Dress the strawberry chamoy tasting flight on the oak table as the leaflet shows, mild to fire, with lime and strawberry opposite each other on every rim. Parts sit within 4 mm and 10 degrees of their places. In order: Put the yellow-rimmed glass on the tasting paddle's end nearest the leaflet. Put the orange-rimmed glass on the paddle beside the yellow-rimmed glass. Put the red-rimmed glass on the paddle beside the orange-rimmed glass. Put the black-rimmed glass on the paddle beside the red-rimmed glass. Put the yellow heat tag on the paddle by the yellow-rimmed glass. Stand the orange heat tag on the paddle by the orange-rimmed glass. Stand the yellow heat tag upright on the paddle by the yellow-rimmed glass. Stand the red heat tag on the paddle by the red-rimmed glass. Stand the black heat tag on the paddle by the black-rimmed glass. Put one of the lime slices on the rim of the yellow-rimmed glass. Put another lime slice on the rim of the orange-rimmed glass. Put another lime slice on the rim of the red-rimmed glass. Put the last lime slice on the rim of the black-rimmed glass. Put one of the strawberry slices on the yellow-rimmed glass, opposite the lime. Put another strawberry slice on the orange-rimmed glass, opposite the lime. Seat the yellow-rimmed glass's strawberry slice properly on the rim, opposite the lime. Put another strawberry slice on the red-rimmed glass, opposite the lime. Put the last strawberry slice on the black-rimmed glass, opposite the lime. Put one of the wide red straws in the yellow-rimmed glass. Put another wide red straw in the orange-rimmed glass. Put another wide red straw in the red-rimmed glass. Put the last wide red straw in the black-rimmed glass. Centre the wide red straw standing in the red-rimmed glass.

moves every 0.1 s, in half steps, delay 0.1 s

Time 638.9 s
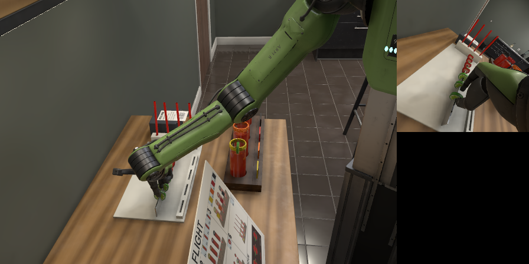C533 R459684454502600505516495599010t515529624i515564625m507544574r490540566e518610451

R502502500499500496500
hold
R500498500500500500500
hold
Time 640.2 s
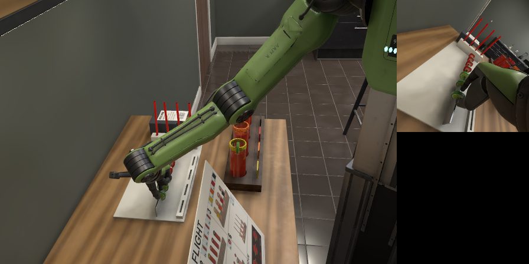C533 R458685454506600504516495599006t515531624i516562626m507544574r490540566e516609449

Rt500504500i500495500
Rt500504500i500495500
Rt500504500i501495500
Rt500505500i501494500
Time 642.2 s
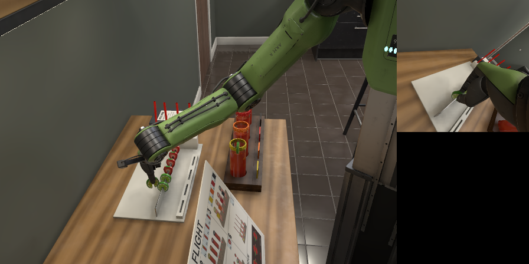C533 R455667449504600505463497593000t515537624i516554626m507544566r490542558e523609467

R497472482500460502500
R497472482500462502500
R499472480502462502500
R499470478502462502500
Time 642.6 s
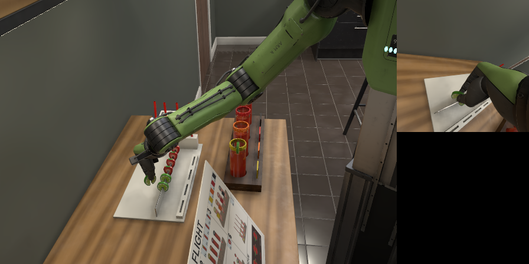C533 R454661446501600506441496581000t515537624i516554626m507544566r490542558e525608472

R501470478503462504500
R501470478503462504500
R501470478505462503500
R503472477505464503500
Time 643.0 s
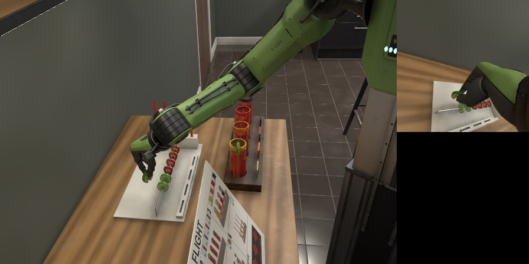C533 R454655442497600509422492562000t515537624i516554626m507544566r490542558e526606477

R503474477505466503500
R503478479505470503500
R501482484505474503500
R502488490503484504500
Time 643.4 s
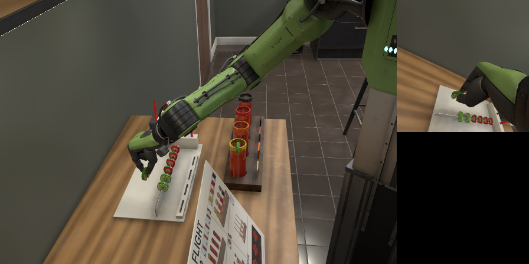C533 R454650438492599511409488541000t515537624i516554626m507544566r490542558e526603482

R501494494500492502500
hold
hold
hold
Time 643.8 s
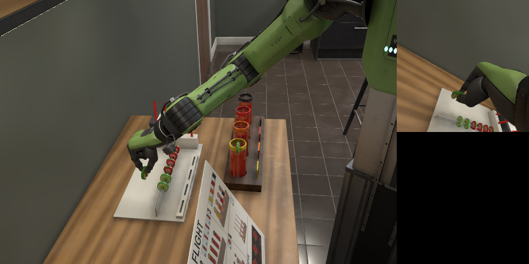C533 R454648436490599512407487533000t515537624i516554626m507544566r490542558e526602483

hold
hold
R502500500
Rt502508498i501492498
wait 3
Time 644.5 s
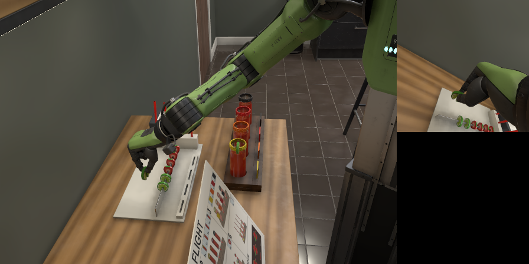C533 R454648436490599511407487533000t516537625i516554626m507544566r490542558e527602483

hold
B495500500
B487500501
B476500502
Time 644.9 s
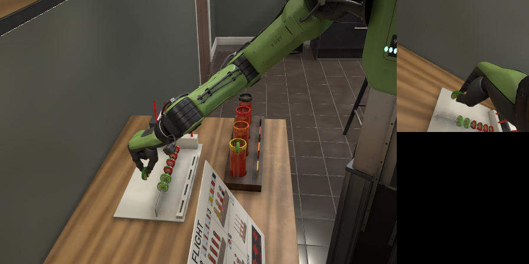C533 R455648437490599512407487533000t516537625i516554626m507544566r490542558e528602485

B467500503
B458500503
B450500505
R502500502 B443500506
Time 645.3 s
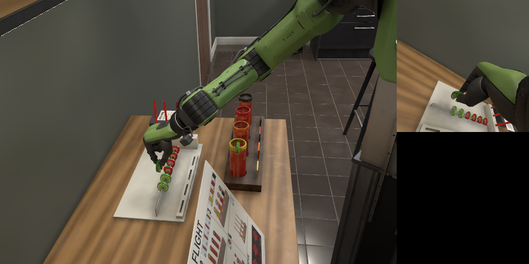C533 R465648445490599511406487532000t516537625i516554626m507544566r490542558e535602492

B437500507
B432500507
B429500508
B428499508
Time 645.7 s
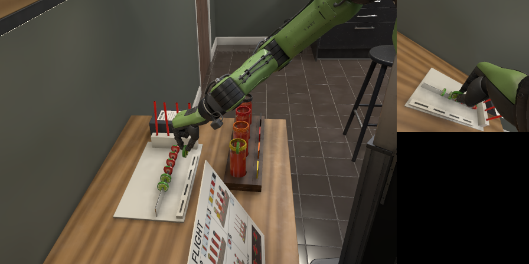C533 R483648462490599511406487530000t516537625i516554626m507544566r490542558e552602509

B427499509
B428499507
B430500506
B434500506
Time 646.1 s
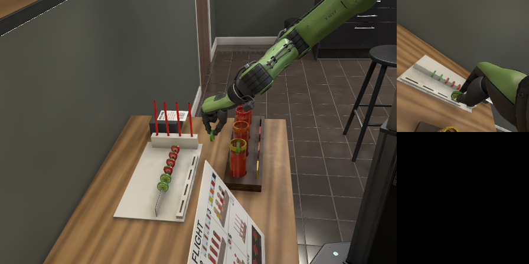C533 R503648480489599511405487528000t516537625i516554626m507544566r490542558e570602529

B439500507
B445500507
B453500506
B462500505
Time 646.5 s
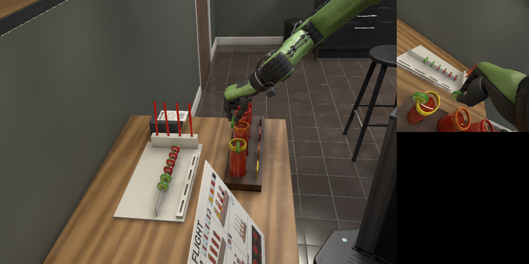C533 R520648496489599511405487527000t516537625i516554626m507544566r490542558e587602546

B471500503
B480500502
B490500501
hold
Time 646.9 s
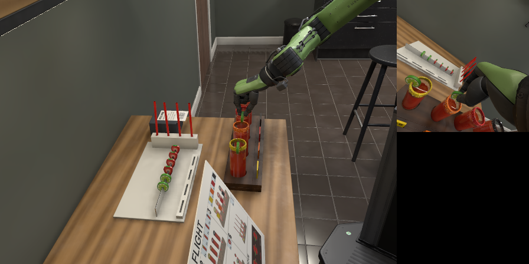C533 R527648503489599510404487526000t516537625i516554626m507544566r490542558e594602555

hold
hold
hold
hold
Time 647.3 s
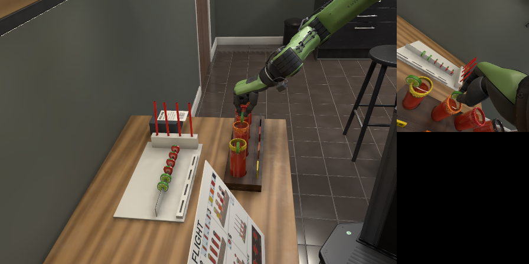C533 R526648503489599511404487526000t516537625i516554626m507544566r490542558e595602556

R496510496500498498500
R489524489498496496500
R489532489498494496500
R494534494498496496500
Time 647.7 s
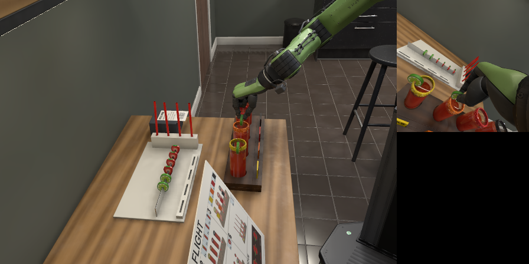C533 R525652501491599509403489524000t516537625i516554626m507544566r490542558e596604553

R498530498498496496500
R500522500
R500518500498498498500
R500518500
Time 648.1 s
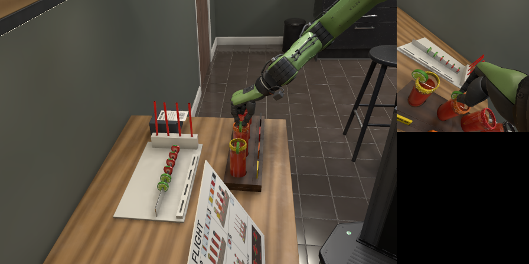C533 R525657501493599508403491522000t516537625i516554626m507544566r490542558e597605552

hold
R500502500
hold
hold
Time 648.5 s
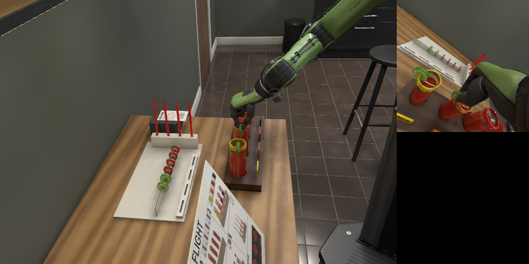C533 R525659501493599508403492522000t516537625i516554626m507544566r490542558e597606552

Rt501506499i501493498
Rt500502499i500498499
Rt500499500i500501500
Rt500498500i500502500
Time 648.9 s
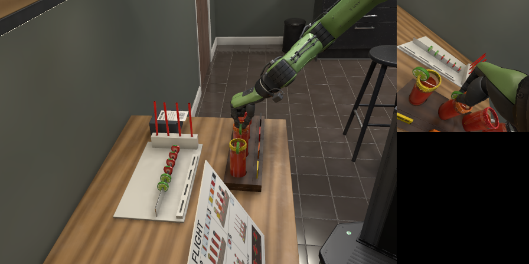C533 R525659501493599508403492522000t516536625i516555626m507544566r490542558e597606552

Rt500497500i499503500
Rt500496500i499504500
Rt500493499i499509499m500499503r500499504
Rt500496499i499507499m500498504r500499505
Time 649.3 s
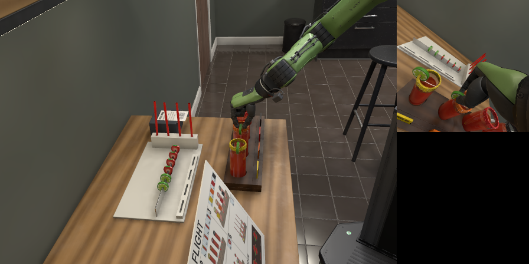C533 R525659501493599508403492522005t515532625i516559626m507544567r490542558e597606552

Rt500498500m500498504r500499506
Rm500499503r500499504
R500496500m500500502r500500503
R500478498506500500500m500500502
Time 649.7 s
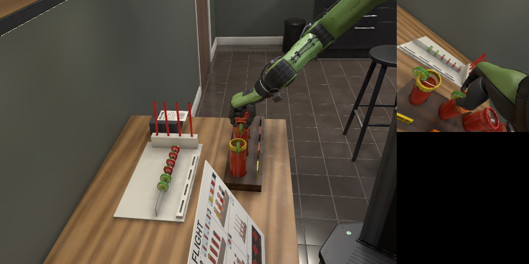C533 R525659501493599508403492522008t515529625i515564625m507542571r490540564e597606552

R500460498510502499500m500501502
R496458502506510502500r500500501
R491466511500520504500i500499500
R487476519494530506500m499501501
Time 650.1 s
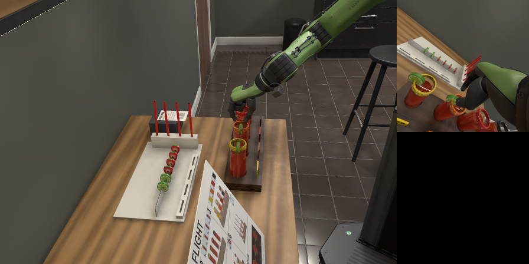C533 R524652502493599512404490526009t515529625i515565625m507542573r490541566e595605551

R486482523491534509500
R484486525489536511500
R484486527489538511500m500501501
R484488527489538511500
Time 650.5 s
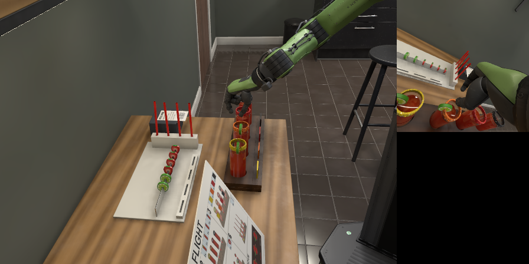C533 R521648506489599507414487549009t515529625i515564625m506543574r490540566e592603551

R484490525489536511500
R484492525489536511500
R486492525491536511500
R488494527491536513500
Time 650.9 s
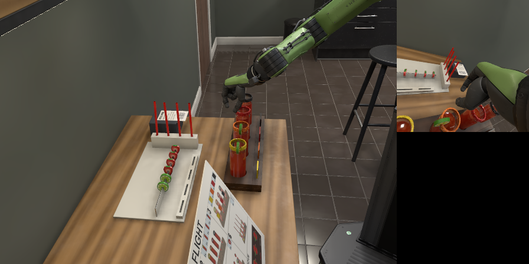C533 R517647511483598503431486571009t515529625i515564625m506544574r490540566e590602551

R488494527491536513500
R488494525491536513500
R488494523491536513500
R488494523491536515500
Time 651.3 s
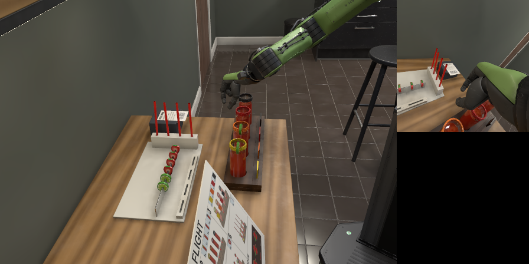C533 R514645517474596501456487589009t515529625i515564625m506544574r490540566e588601549

R490492523491536515500
R490492523491536515500
R490492523493536515500
R492494523493536515500
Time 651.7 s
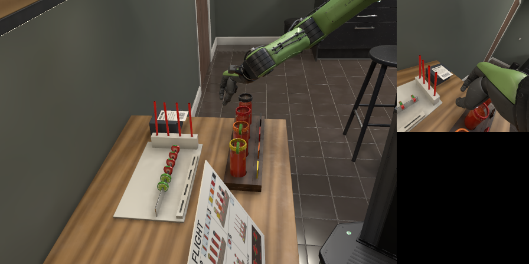C533 R511644522464593503481489598009t515529625i515564625m506544574r490540566e586600547

R492494521493536515500
R494494521493536515500
R493494519493532515500
R495496516495526512500
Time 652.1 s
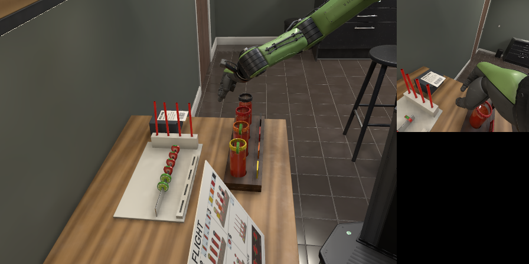C533 R510643525457590508504493600009t515529625i515564625m506544574r490540566e585600545

R495498512497520508500
R498498506498512504500
R500498502
hold
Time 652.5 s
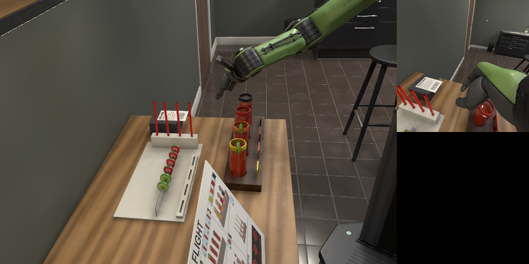C533 R509642528454588512517496598009t515529625i515564625m506544574r490540566e583600543

hold
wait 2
B506500496
B516500489
B529499479
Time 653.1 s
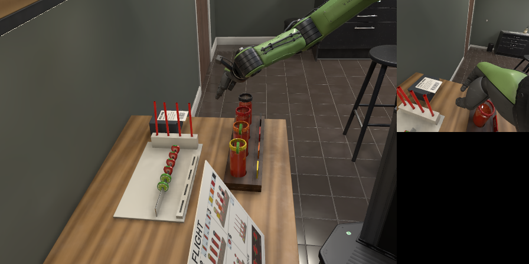C533 R508642528453588512517496598009t515529625i515564625m506544574r490540566e583600543

B539499471
R494504497 B549498464
B557498459
B564497454
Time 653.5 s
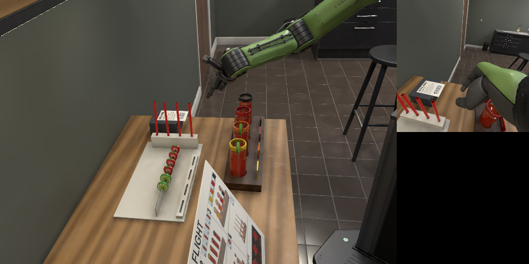C533 R500642531455588516526496596009t515529625i515564625m506544574r490540566e577600539

R500500500 B568497452
B570497450
B569497451
B566497452
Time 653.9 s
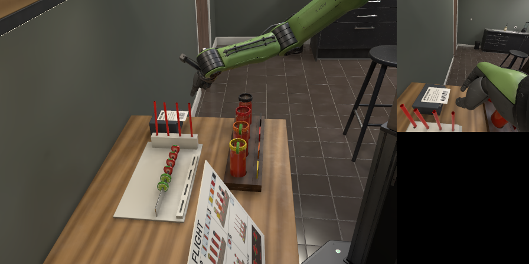C533 R484642536458588523541495591009t515529625i515564625m506544574r490540566e561600533

B561497456
B554498462
B546498468
B536499475
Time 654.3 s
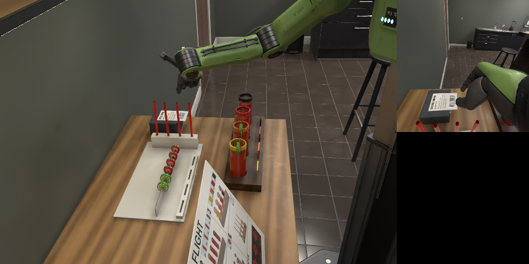C533 R475642542461588527550495586009t515529625i515564625m506544574r490540566e552600531

B524499483
R504498500 B512500493
B503500502
B500500516
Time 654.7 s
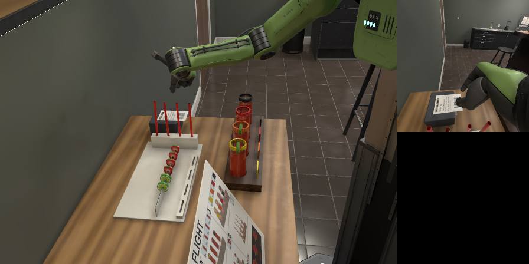C533 R470643544462588529554495584009t515529625i515564625m506544574r490540566e546600529

B499500531
R497498495 B500500545
R495500494 B500500557
B500500567
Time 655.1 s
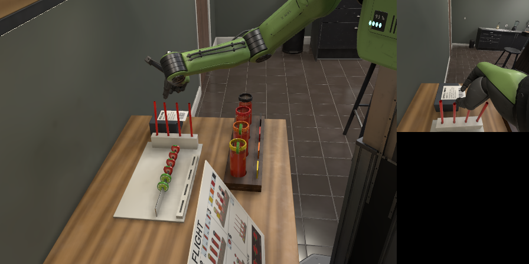C533 R463642529459588525545496589009t515529625i515564625m506544574r490540566e540600523

B500500574
R502498499 B500500577
B500500577
B500500573
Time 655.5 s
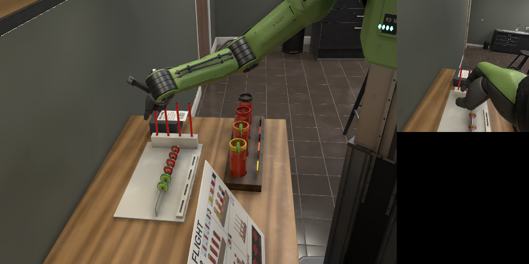C533 R450642494455588516525496597009t515529625i515564625m506544574r490540566e527600505

B500500567
B500500558
B500500545
R502498502 B500500531
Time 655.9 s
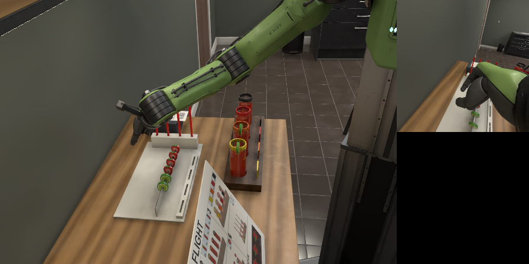C533 R445642462453588507507496600009t515529625i515564625m506544574r490540566e518600486

B500500515
R500500504
hold
hold
